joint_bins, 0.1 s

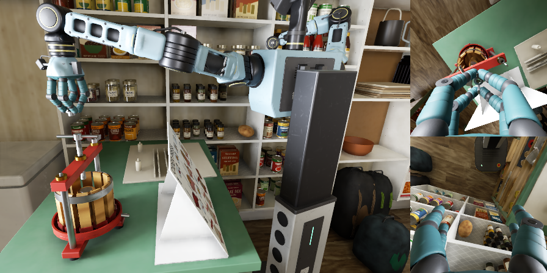R joints -20 146 35 122 -43 67 140, 371 -163 360, 0 0 -100, 0 100 0, 112, tips 19 -66 131, 19 66 131, -19 66 131, -19 -66 131. L joints 71 121 -64 58 -86 103 -105, 82 758 362, 0 -1 -100, 71 -71 1, 0, tips 18 5 130, 19 -8 131, -19 -5 131, -19 8 130. Torso joints 875. Base. Camera -672 719 507, 85 -42 -31, -43 -90 3

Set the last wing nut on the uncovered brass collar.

128 128 128 128 128 128 128 255 128 128 128 128 128 128 128 128 128 128 128 128 128 128 128 128 128 128 128 0 128 128 128 128 128 128 128 128 128 128 128 128 128 110 133 132
